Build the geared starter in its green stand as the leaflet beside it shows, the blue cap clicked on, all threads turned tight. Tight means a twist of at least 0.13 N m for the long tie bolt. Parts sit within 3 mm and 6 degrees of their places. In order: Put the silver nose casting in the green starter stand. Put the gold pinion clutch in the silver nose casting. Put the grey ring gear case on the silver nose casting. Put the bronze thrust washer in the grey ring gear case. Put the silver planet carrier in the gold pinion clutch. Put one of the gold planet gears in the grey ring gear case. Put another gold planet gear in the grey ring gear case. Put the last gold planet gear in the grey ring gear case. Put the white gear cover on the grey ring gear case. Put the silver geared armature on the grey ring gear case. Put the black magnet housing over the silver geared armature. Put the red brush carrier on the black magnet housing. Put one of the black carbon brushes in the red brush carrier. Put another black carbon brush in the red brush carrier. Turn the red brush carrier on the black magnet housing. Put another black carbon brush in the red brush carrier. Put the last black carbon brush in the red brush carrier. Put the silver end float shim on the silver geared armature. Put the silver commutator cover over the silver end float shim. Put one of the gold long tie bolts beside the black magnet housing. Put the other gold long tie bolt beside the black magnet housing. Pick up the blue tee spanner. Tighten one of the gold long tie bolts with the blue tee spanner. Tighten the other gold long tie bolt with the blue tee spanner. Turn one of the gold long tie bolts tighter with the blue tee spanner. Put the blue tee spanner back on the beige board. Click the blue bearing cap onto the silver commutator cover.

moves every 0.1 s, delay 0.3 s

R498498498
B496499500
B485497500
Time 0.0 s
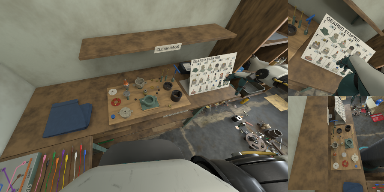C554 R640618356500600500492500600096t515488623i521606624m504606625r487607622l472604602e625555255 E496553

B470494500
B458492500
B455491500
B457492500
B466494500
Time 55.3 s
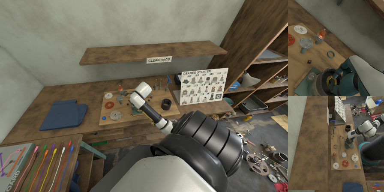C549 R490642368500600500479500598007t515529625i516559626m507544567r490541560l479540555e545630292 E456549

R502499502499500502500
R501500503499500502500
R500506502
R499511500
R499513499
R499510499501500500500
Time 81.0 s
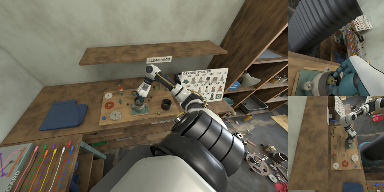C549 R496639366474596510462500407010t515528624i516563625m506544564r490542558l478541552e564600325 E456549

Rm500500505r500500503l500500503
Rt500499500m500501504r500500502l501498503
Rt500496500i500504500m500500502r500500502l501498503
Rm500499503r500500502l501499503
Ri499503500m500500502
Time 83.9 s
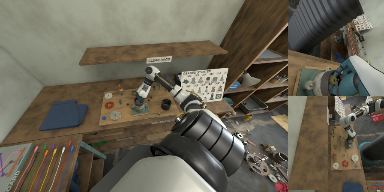C549 R496644366474596510462499407009t515529624i515563625m507543574r490540566l479539560e562602324 E456549

Rm500500497r500500497l500500498
R499496498
Rt500507499m500500497r500501498l500501498
hold
hold
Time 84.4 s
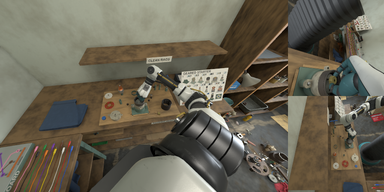C549 R496641366469594514462501407008t515530624i516562625m507544569r490540561l479539555e568598324 E456549

Rm500501498r500501498l500501499
R500499499501500500500
R500500498504500500500
R500501497505500500500r499501499l500500499
R500503497504500500500
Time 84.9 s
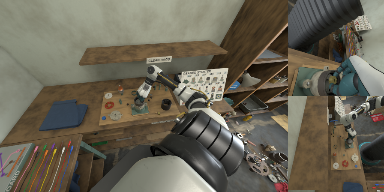C549 R496641366468594513462500407008t515530624i516562625m507544565r490541558l479541553e568598324 E456549

R499505498
R499506499
R499506499
hold
hold
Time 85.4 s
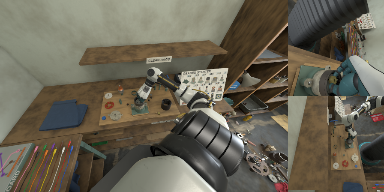C549 R495643366468593519462505408008t515530624i516562625m507545565r490542557l478541552e570597323 E456549

hold
Rt500504499i500496499
Rt500501500i500499500
Rt500498500i500502500
hold
hold
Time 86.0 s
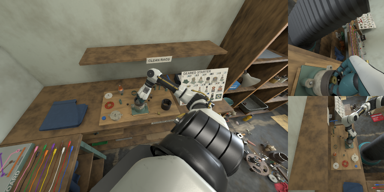C549 R495645366468593518462505408009t515530624i515563625m507545565r490542557l478541552e569599322 E456549

hold
R500496499
R500489499
R500483499m500500502r500499502l500500501
R499480499i500501500m500498504r500499504l500499504
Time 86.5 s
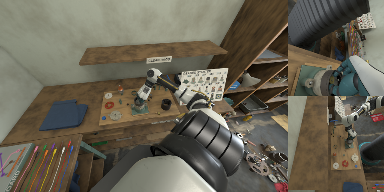C549 R496645366468593518462505408011t515528624i516564625m507545565r490542557l478541552e569599322 E456549

R499482499m500498504l500499503
Rm499500502
Rm499500502r500500502l501500502
Rm500500502
Rm500500502r500500502
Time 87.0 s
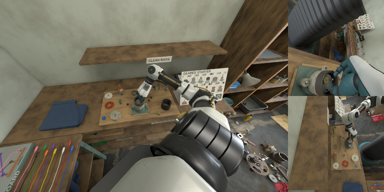C549 R496637366468593519462506408011t515528624i516565625m507543569r490541561l478540555e572593324 E456549

Rt500496500i499504500m500500502r500500502l500500502
R497499494498509498500t500494500i499506500m500500502r500500502
R494500488496519496500m500500502r500500502
R493500483495527494500m500500502l501500501
R492501482495529494500m500501502r500499501
R492501483494528495500l501499501
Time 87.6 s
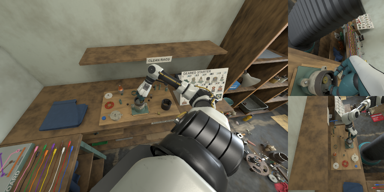C549 R495637365470593519459505409016t515525624i515569625m506543572r490541564l478540558e572593324 E456549

R492501484494528495500
R493502486494529495500
R494502486495529495500
R495503487495529496500
R496503488495529496500
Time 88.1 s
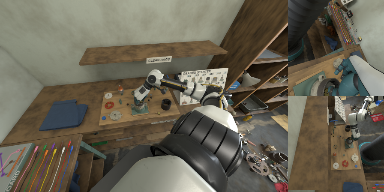C549 R493639357489597519422503438020t515522624i515572625m506543574r490540566l479539560e581585322 E456549

R498503489494529497500
R499504490495529498500
R501505492496529499500
R502505493496530500500
R504505494496530501500
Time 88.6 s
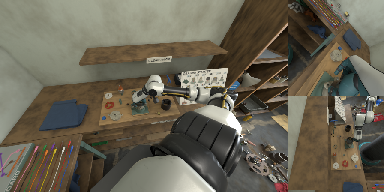C549 R492640351504599512402506483020t515522624i515572625m506544574r490540566l479539560e585583319 E456549

R505506495497529501500
R508507496498529502500
R509507497498530503500
R511507499499530504500
R512508501500530504500
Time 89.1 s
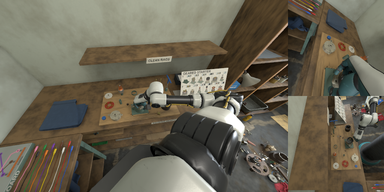C549 R495644347507600500407507537020t515522624i515572625m506544574r490540566l479539560e590586311 E456549

R515509501500529504500
R516509502501529505500
R517509503502529506500
R517509503502529506500
R517509502501529506500
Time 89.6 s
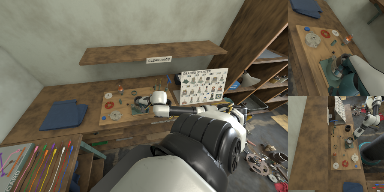C549 R501648347500600497434502575020t515522624i515572625m506544574r490540566l479539560e592592302 E456549

R516509502501529505500
R516509503502529505500
R516509503502529506500
R516509503502528506500
R516509503502529505500
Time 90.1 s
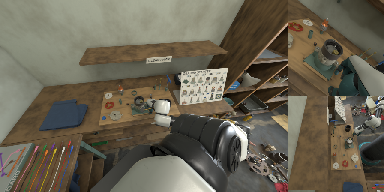C549 R510652349489599502479496598020t515522624i515572625m506544574r490540566l479539560e591604285 E456549

R516509503502529505500
R516509502501529506500
R516509503502529506500
R516509503502529505500
R516509503501529505500
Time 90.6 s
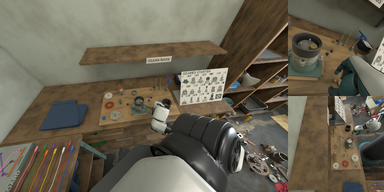C549 R518657351482598513530493595020t515522624i515572625m506544574r490540566l479539560e582616271 E456549

R516508503501528505500
R516509503502529506500
R515509502502528505500
R510506501501520504500
hold
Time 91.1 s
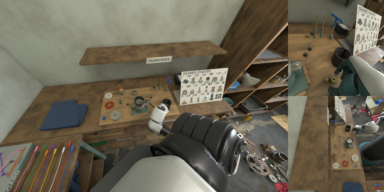C549 R527662353482595524573497569020t515522624i515572625m506544574r490540566l479539560e575621268 E456549

R500499500500502500500
hold
hold
hold
hold
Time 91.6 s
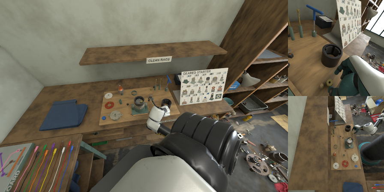C549 R532665354484594531589500546020t515522624i515572625m506544574r490540566l479539560e572623269 E456549

R497499501
hold
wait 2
R497508503
R495517505
R495519504
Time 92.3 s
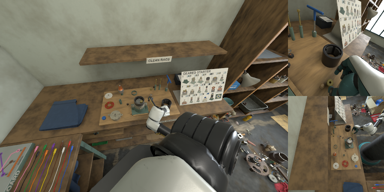C549 R532665354484594531589500546020t515522624i515572625m506544574r490540566l479539560e572624269 E456549

R497514502
R499507500
hold
hold
hold
